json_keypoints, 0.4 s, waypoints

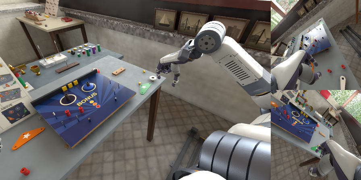R 382 -440 1007, 0 0 -100, 100 10 0, 38, tips 15 11 125, 15 83 126, 6 43 74, -10 40 66, -22 39 60. L 486 149 968, -1 1 -100, -47 88 1, 10, tips 15 -28 124, 16 -64 125, 6 -43 74, -10 -40 66, -22 -39 59. Base. Head -39 40. Camera 115 -54 1334, 59 -48 -65, -64 -77 0
{"right": {"points": [382.5, -440.0, 1126.8, 353.7, -443.2, 1006.8, 411.0, -437.6, 1006.7], "thumb": [14.8, 10.5, 124.8], "index": [14.7, 82.8, 125.7], "middle": [6.0, 43.3, 74.2], "ring": [-9.7, 40.3, 66.1], "little": [-21.5, 39.2, 59.8]}, "left": {"points": [486.5, 148.2, 1087.9, 478.5, 162.7, 968.0, 492.8, 135.8, 967.7], "thumb": [15.2, -28.0, 123.7], "index": [15.8, -63.6, 124.5], "middle": [6.4, -43.3, 73.7], "ring": [-9.9, -39.9, 65.9], "little": [-21.6, -38.9, 59.3]}, "base": [0.0, 0.0, 0.000], "head": [-0.689, 0.704]}

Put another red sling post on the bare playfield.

{"right": {"points": [382.4, -440.3, 1126.8, 353.7, -443.3, 1006.8, 411.1, -437.7, 1006.8], "thumb": [14.9, 10.7, 124.8], "index": [14.7, 83.0, 125.7], "middle": [6.0, 43.3, 74.3], "ring": [-9.8, 40.6, 65.3], "little": [-21.3, 39.2, 59.9]}, "left": {"points": [491.4, 134.0, 993.0, 483.3, 150.0, 873.0, 499.5, 118.9, 872.9], "thumb": [15.3, -25.4, 124.9], "index": [15.1, -67.8, 125.7], "middle": [6.3, -43.5, 74.2], "ring": [-10.0, -39.9, 66.0], "little": [-21.1, -38.9, 58.7]}}
